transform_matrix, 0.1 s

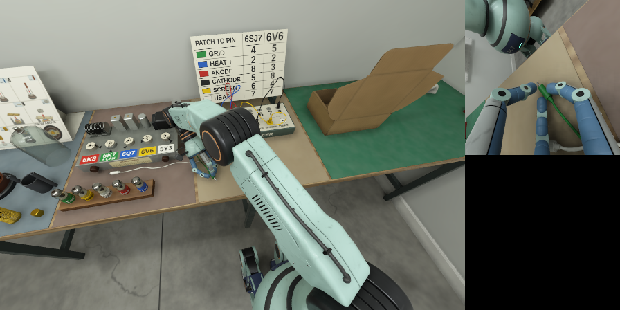R 380 224 18, -69 -37 -62, 55 29 -79, 19, tips 0 -19 147, 15 7 146, -15 7 146. Base. Head -10 56. Camera 46 198 621, 55 -10 -83, -17 -98 0
matrix: -0.472 0.545 -0.693 0.380 0.882 0.291 -0.371 0.224 -0.001 -0.786 -0.618 0.018; gripper: 0.019; thumb: 0.000 -0.019 0.147; index: 0.015 0.007 0.146; middle: -0.015 0.007 0.146
base: 0.000 0.000 0.000
head: -0.174 0.977

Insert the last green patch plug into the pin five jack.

matrix: -0.472 0.546 -0.692 0.380 0.882 0.292 -0.371 0.224 -0.001 -0.785 -0.619 0.017; gripper: 0.025; thumb: 0.000 -0.020 0.147; index: 0.019 0.012 0.148; middle: -0.018 0.010 0.147
